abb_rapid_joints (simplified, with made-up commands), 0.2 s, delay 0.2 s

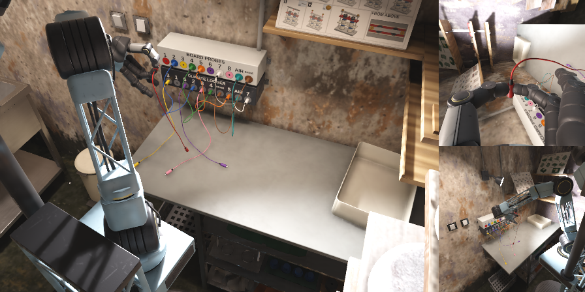R joints -47 14 8 104 -54 106 -45, 504 235 564, 33 -86 -40, -6 41 -91, 5, tips 0 -17 157, 30 95 176, 0 11 160, -30 95 176. Torso joints 595. Base. Camera -249 -486 1239, 59 37 -72, 52 -85 -2
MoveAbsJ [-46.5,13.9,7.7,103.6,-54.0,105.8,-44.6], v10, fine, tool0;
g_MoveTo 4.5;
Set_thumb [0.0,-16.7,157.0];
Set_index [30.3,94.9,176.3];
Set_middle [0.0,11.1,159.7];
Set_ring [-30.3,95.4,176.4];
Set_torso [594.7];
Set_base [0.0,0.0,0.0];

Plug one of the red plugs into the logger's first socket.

g_MoveTo 0.0;
Set_thumb [0.0,0.7,146.6];
Set_index [30.3,95.3,176.2];
Set_middle [0.0,-17.9,139.3];
Set_ring [-30.3,95.2,176.5];
